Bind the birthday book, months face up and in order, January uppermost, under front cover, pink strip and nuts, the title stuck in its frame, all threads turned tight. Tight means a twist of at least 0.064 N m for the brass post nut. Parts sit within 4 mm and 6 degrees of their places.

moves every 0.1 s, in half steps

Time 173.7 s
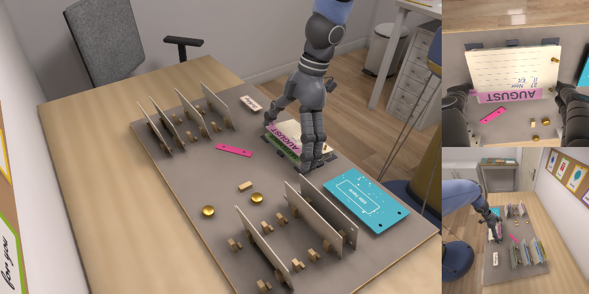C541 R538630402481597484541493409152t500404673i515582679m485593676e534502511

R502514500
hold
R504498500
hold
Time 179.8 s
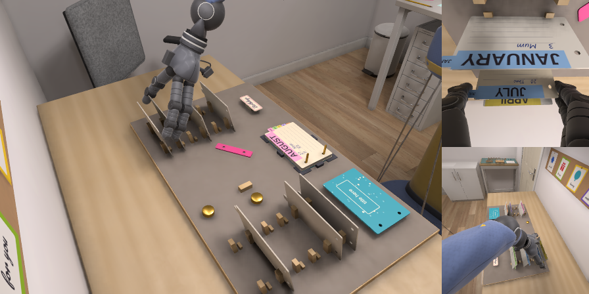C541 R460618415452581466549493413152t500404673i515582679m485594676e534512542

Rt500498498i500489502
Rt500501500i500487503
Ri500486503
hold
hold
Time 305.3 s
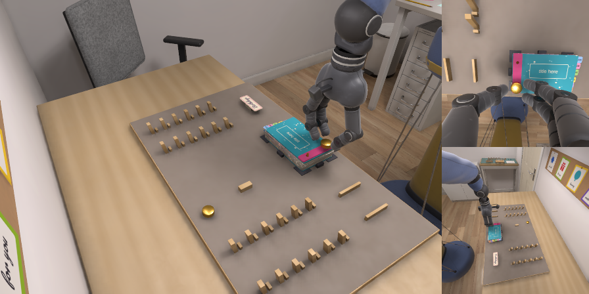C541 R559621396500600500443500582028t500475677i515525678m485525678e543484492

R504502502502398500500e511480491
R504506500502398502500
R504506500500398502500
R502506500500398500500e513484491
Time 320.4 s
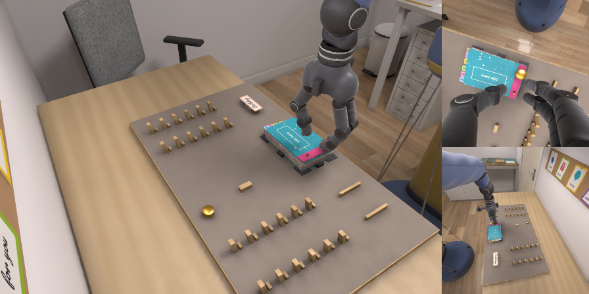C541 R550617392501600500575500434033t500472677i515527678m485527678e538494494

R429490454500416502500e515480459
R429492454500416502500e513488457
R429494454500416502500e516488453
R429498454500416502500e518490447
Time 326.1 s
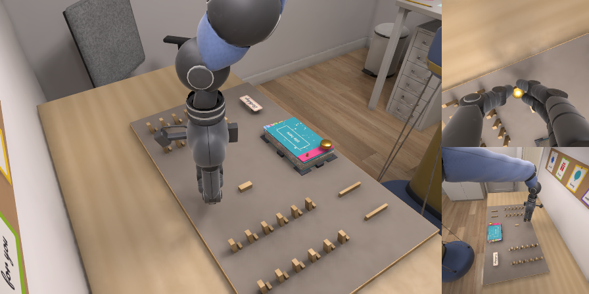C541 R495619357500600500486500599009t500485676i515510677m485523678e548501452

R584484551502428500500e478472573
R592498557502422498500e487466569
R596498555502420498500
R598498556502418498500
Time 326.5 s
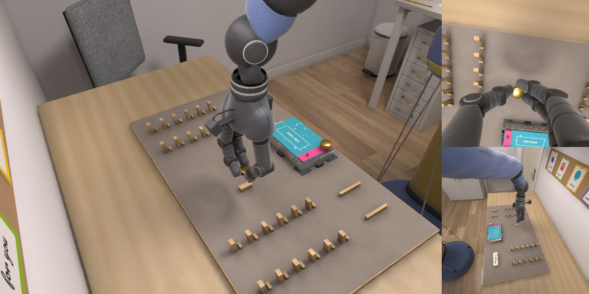C541 R513617368499600500437499578009t500485676i515510677m485523678e545492468

R598496556502418498500
R596498557500420498500
R596498555500420498500
R596498557502420498500
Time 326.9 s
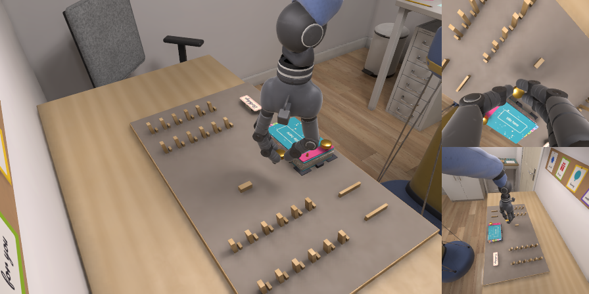C541 R533617380499600499405499530009t500485676i515510677m485523678e547481480

R592500553502424498500
R569510539502442498500i500497499e509478517
R542520523502464498500e502496502
R521518510502484498500e498506496
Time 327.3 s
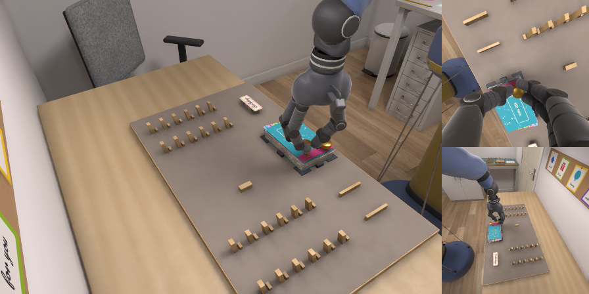C541 R547619389499600500401499488009t500485676i515510677m485523678e550475484

R510508503502494498500e496508498
R502498500e496504500
Re496504500
hold
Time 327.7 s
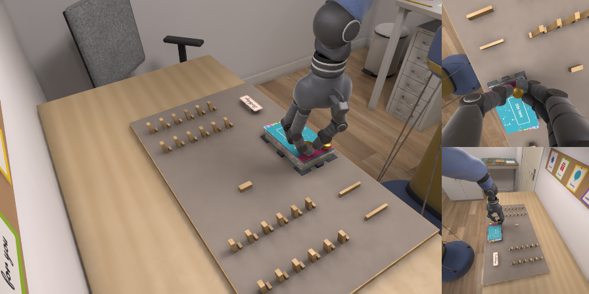C541 R548620390500600500401500485009t500485676i515510677m485523678e550476484

hold
R504504494
R507510490
R507510492
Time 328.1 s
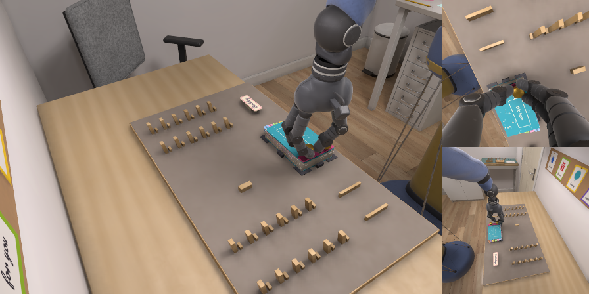C541 R549622388500600501401500485009t500485676i515510677m485523678e549477482

R504504496
R502502500
R502504500
hold
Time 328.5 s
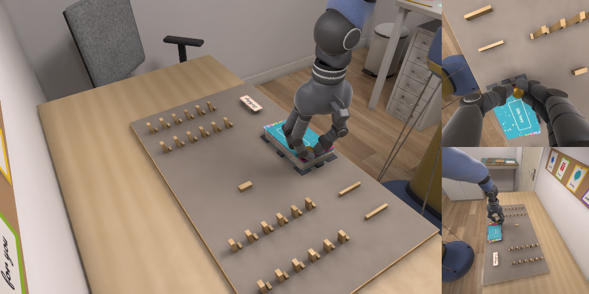C541 R549623388500600501401500485009t500485676i515510677m485523678e549478482

hold
hold
R500500498498542500500
R498502496498586500500
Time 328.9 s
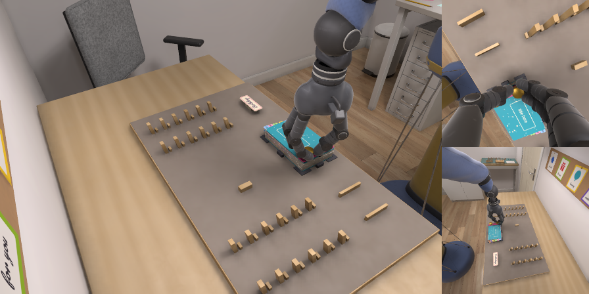C541 R549623388500600500400500495009t500485676i515510677m485523678e548479482

R496502496500606500500e475538508
R496502498500606500500t500511495i500498499m500488496
R496502498500608500500
R496500500500608500500e479536510
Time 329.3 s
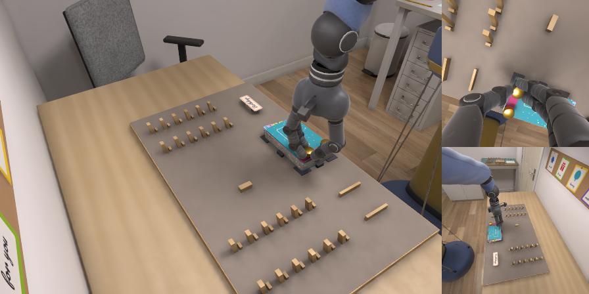C541 R547623387500600500431500573009t500485676i515510677m485523678e543486485

R496502502500606500500
R498500502500604500500
R498500504498604500500e481536515
R498502504498602500500
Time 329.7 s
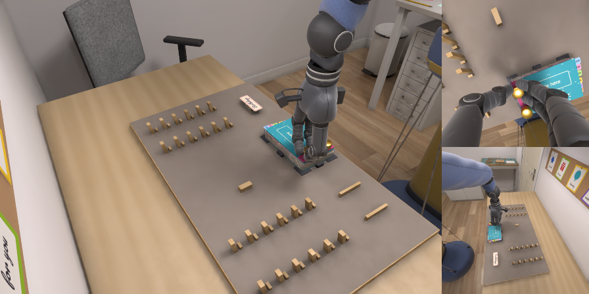C541 R546623388500600500499500600009t500485676i515510677m485523678e540493487

R500500506500602500500
R500502506500602500500e483534511
R500502506500602500500
R502500506500602500500i500499500
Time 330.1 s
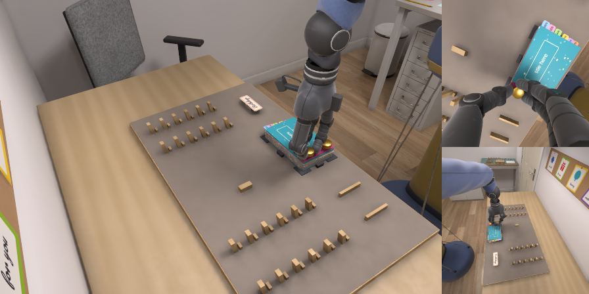C541 R545623389500600500566500575009t500485676i515510677m485523678e537498490

R504502506500604500500e487532509
R504502506500604500500
R506500506500602500500
R506502506500602500500e487532507
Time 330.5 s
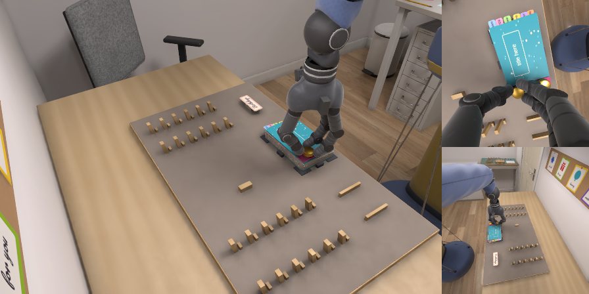C541 R545623390501600500599499511009t500485676i515510677m485523678e534504493

R508502505502602500500
R508502505502600500500
R508502503500598502500e492526503
R510502503500598502500e494520502
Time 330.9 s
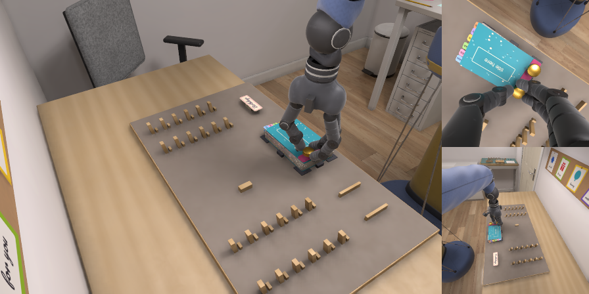C541 R546624391500600500587500450009t500486676i515511677m485524678e532509494

R510500501500598500500e494522500
R508502501500598500500e492526501
R508502499500598500500e492528499
R508500499500600500500e494524496
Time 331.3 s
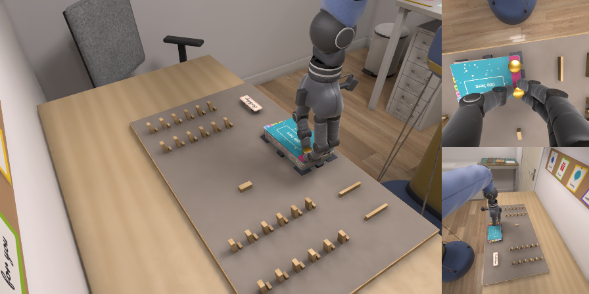C541 R548624391500600500525500403009t500486676i515511677m485524678e531513495

R508502497500598500500e503498492
R506500494500594500500e505488490
R506500494500592500500
R504502494500596500500e494520496
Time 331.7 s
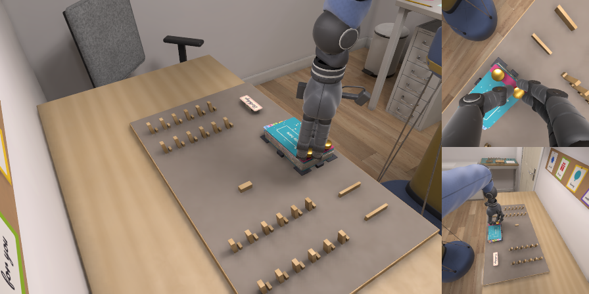C541 R549624390500600500458500409009t500486676i515511677m485524678e531513494

R504502494500598500500
R502500496500578500500e496516496
R502500498500540500500
R502500500500512500500
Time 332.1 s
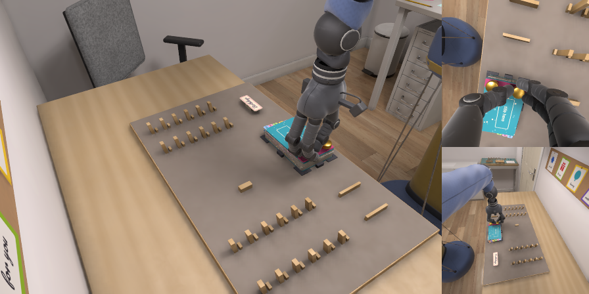C541 R549624389500600500423500436009t500486676i515511677m485524678e531515493

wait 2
Rt500505498i500499500m500493498
Rt500499500i500499500m500499500
Rt500498500i500502500m500501500
Rt500498500i500503500m500503500
Rt500497500i500505500m500504500
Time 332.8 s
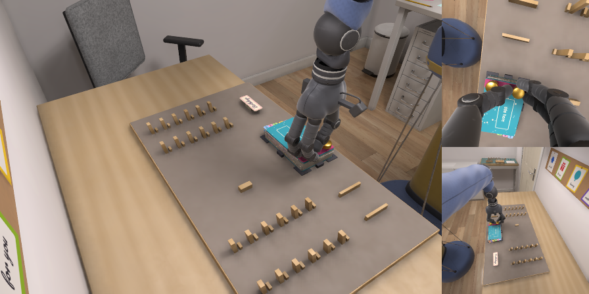C541 R549624389500600500423500436013t500483676i515512677m485526678e531515493

R502500502t500492500i500513501m500506500
Ri500515501m500505500
Rt500494500i500514501m500501500
Rt500495501i500506501m500497500
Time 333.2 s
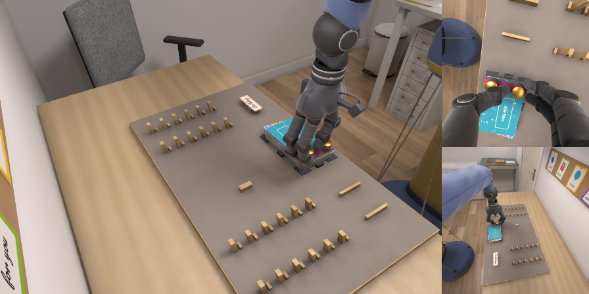C541 R549624389500600500423500436029t500477675i515527678m485531678e531515493

Ri500500501m500495500
R502494500502478500500t500495502i500497500m500495500
R498488500502442500500t500494502
R494482500500412500500t500494502e506478504
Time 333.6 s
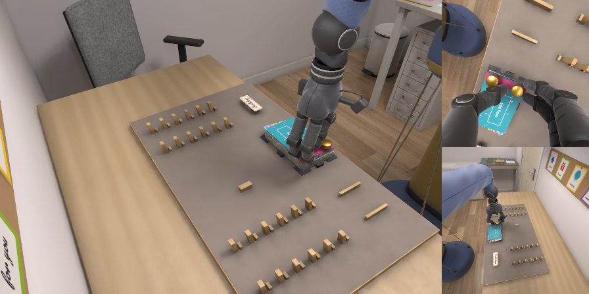C541 R548623389500600501436500423029t500474677i515525678m485526678e531514493

R496484500500402500500t500498500e508472505
R498486500500400500500t500502499e508474501
R500492498500398500500e506480496
R500494498500398500500e506480496
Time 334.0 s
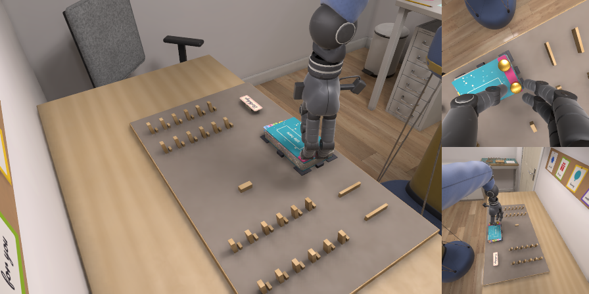C541 R547621389500600500512500401029t500473676i515525678m485525678e533508493

R502498500502398500500t500501500
R502496498500398502500
R502496498500400502500e508480497
R502498498500400500500
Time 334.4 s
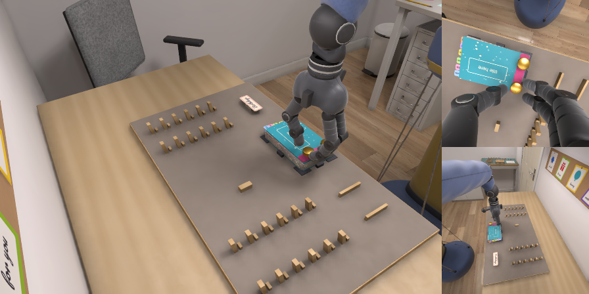C541 R547621389500600500575500434028t500474677i515525678m485525678e534504493

R502498498502398500500e509480493
R502496498502398500500
R502496498500400500500e511476493
R502498498500400500500
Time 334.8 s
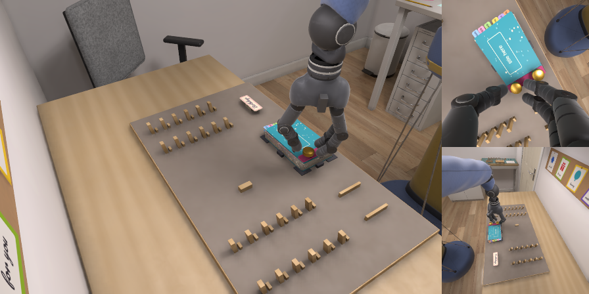C541 R546621389500600500600500501028t500474677i515525678m485525678e537498491

R504496498500398500500
R504498498500398500500e513476491
R504496498500398502500
R504496498500400502500
